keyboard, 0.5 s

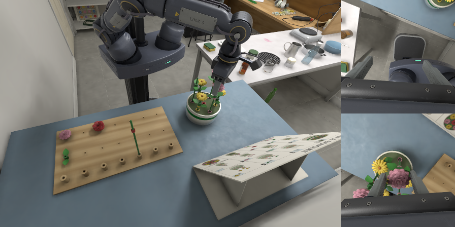R 207 412 485, 3 100 3, -56 4 -83, 51. L 193 281 840, 0 100 0, -81 0 -59, 110. Camera 632, 4 76 64, 100 -6 0

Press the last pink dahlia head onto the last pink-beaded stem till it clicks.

R> d1 w2 z14
